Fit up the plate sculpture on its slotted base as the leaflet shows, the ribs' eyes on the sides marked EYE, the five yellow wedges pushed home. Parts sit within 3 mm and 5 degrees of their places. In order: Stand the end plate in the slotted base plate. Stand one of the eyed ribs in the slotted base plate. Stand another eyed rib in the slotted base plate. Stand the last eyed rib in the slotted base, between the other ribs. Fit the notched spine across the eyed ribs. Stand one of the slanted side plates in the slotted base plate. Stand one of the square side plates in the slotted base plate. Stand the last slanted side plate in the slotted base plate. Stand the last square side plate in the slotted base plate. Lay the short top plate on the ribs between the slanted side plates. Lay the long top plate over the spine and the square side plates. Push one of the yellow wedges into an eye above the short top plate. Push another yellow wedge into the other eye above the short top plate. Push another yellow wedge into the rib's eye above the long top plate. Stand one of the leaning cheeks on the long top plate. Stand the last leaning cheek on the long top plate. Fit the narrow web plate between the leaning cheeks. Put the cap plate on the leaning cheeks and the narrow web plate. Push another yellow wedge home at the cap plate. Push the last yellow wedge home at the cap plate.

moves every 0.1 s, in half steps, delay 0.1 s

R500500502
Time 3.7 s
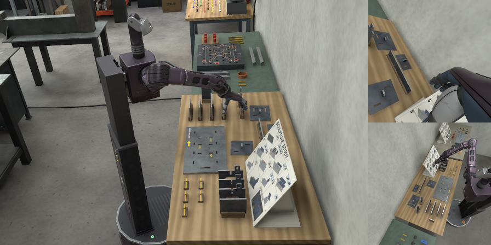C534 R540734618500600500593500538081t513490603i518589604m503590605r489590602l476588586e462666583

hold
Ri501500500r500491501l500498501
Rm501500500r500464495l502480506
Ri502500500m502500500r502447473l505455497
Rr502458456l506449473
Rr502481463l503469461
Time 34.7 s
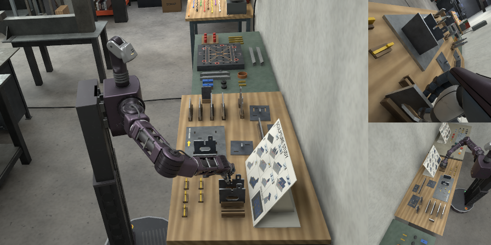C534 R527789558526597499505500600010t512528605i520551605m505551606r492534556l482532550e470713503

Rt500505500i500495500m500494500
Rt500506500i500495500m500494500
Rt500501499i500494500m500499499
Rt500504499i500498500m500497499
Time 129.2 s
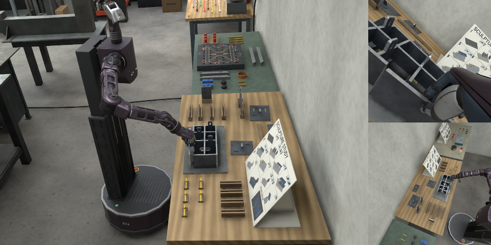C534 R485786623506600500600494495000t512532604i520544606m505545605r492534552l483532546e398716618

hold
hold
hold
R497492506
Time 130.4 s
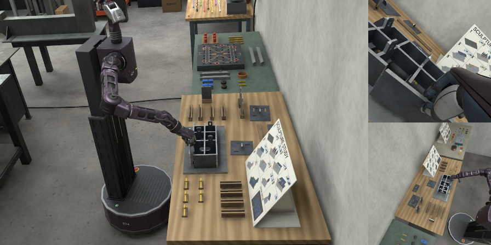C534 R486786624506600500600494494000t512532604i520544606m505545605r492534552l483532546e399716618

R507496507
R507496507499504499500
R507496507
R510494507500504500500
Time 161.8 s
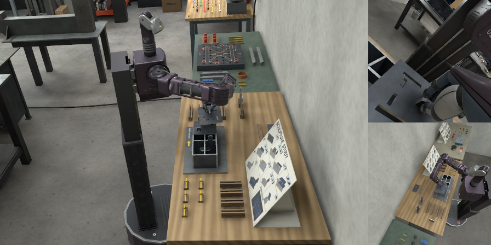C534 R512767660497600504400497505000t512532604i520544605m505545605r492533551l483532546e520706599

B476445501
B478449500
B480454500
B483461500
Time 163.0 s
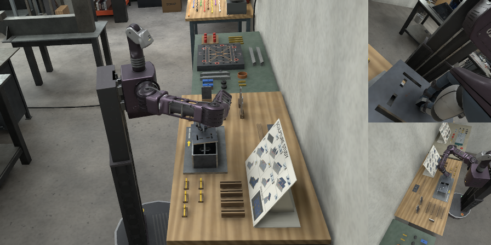C534 R503767626497600504400497505000t512532604i520544606m505545605r492533551l483532546e512706565

hold
R497492503
hold
hold
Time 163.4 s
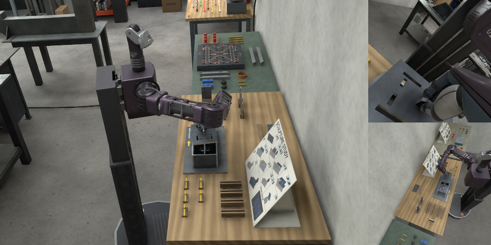C534 R503767625497600504400497505000t512532604i520544605m505545605r492533551l483532546e512706565

hold
hold
R497502499
R499512496e499498498
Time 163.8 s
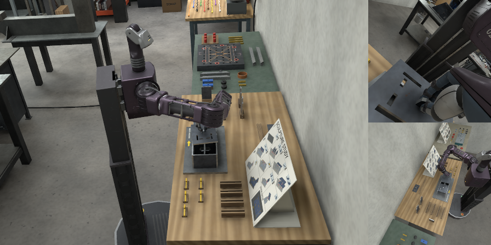C534 R503768625497600504400497505000t512532604i520544605m505545605r492533551l483532546e512707565

R499520496e502496506
R497518499e503498507
R497508503e501500502
R496500501
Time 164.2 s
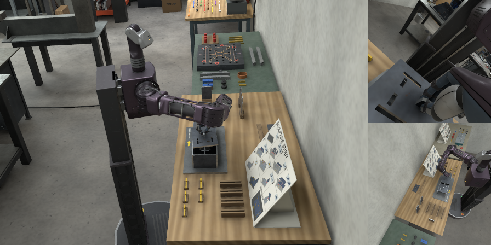C534 R504772625497600504400497505000t512532604i520544605m505545605r492533551l483532546e512707566

hold
hold
hold
R499494503500502500500
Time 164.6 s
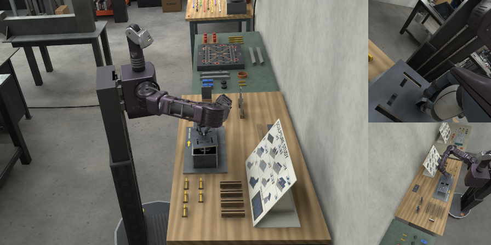C534 R503772624497600504400497505000t512532604i520544605m505545605r492533551l483532546e512707566

R499498503501504502500e501494502
R498500501499506503500e503488503
R496500501499508503500e503490501
R496500501501508502500e499492498
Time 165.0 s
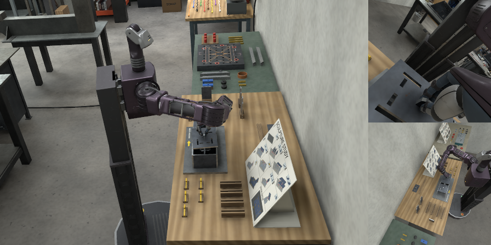C534 R504773625496600504401495510000t512532604i520544605m505545605r492533551l483532546e512706566

R498500501501508502500e499494498
R498500501501506502500
R498502501501506502500
R496502501501504502500
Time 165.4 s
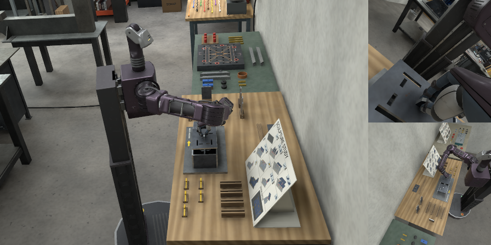C534 R504775624494600504401494513000t512532604i520544605m505545605r492533551l483532546e512706566

R496502501
R496504501e506488509
R496504501e505490507
R499504503e504496505
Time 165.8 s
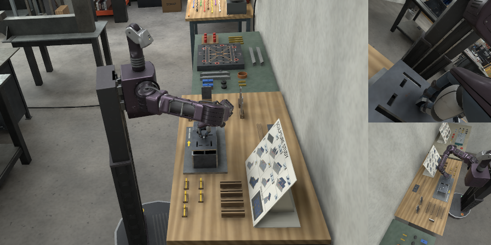C534 R504777624494600504401493514000t512532604i520544605m505545605r492533551l483532546e513705567

R498504501e501502502
R498504501e501500502
R496504501e501502504
R496504501
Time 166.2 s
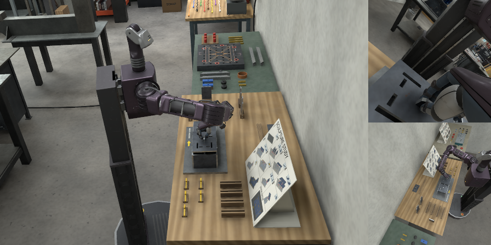C534 R504779624494600504401493514000t512532604i520544605m505545605r492533551l483532546e513706567

R498504501
R498502501
hold
hold
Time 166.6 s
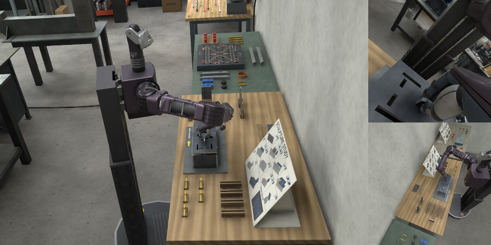C534 R504781624494600505401493514000t512532604i520544605m505545605r492533551l483532546e513707567

hold
R496494501500502500500
R497498503499502503500
R497500503499502503500
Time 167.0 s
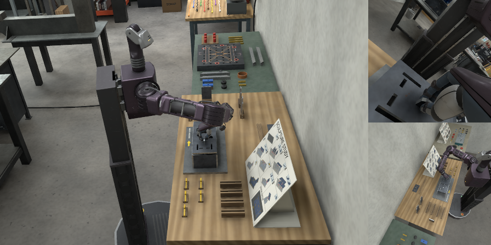C534 R504781624493600504401493515000t512532604i520544605m505545605r492533551l483532546e513707567

R497502503
R498504501
R498504501
R496504501
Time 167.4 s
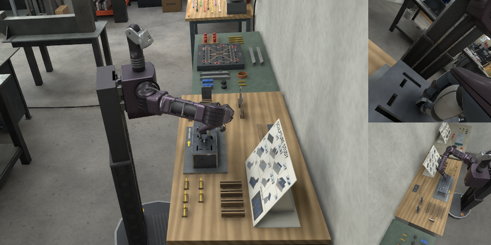C534 R504783624493600504402492515000t512532604i520544605m505545605r492533551l483532546e513709568

R496504501
R496504501
R498492501
hold
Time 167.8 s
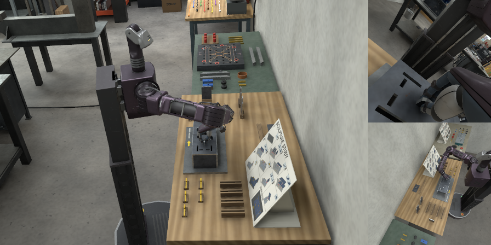C534 R504783624493600504402492515000t511532604i520544605m505545605r492533551l483532546e513709568

R497494503
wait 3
R496498501t504527487i496487494m499489494l499500500
R498498501t500503499i500499499m500499499l499500500
Rt500498500i501502500m500502500l501500500
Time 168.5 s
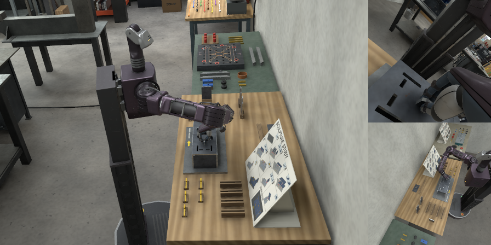C534 R504783624493600504402492515001t511532604i519545606m506546605r492533551l482532546e513709568

Rt500496500i501503500m500504500l501500500
Rt501492500i501509500m500508500r500500501l501500501
R500494500i500509500r500500502l500500502
R498478501t501496500i500506500m500504500r500501503l500500502
